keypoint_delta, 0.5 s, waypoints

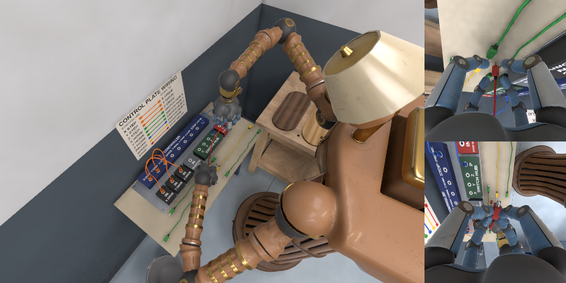R 59 849 645, 0 100 0, 17 0 -99, 13, tips 0 -16 176, 14 8 176, 1 17 175, -13 -8 174. L -40 1165 520, 5 87 50, -77 35 -54, 43, tips 0 31 179, 31 0 179, 0 -31 179, -31 0 179. Base. Camera 1221, -1 84 54, 100 1 0

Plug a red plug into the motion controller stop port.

R500500500503500487498500513t502527479i464472468m491464472r531528474 L504519531493501496499498504t500500500i499500500m500500500r500500500 B500500500
